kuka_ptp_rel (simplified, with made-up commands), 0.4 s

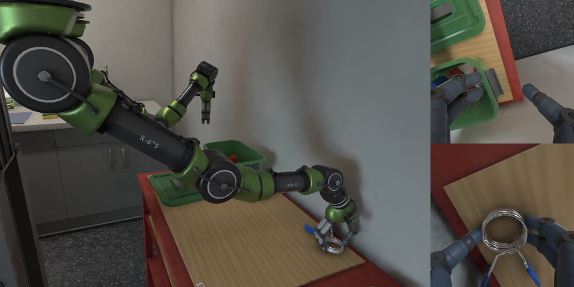R joints 1 46 40 -13 -48 -160, 787 -249 27, 0 0 -100, -96 27 0, 51, tips 0 -32 145, 12 36 147, -12 35 147. L joints 19 40 93 -30 -103 -144, 627 460 260, 0 -1 -100, 36 93 -1, 54, tips 0 36 146, 12 -35 147, -12 -35 147. Torso joints 645. Base. Camera 146 -761 598, 38 86 -33, 92 -39 3

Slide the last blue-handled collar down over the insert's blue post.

R: PTP_REL {A1 -2.77, A2 -6.12, A3 21.88, A4 -6.84, A5 -17.43, A6 10.86}
R: GRIP(35.9)
R: SET_index({index_x 0.0, index_y -0.9, index_z -0.1})
R: SET_middle({middle_x 0.0, middle_y -1.9, middle_z 0.0})
L: PTP_REL {A1 0.05, A2 -0.05, A3 0.13, A4 0.04, A5 -0.04, A6 -0.05}
L: GRIP(54.1)
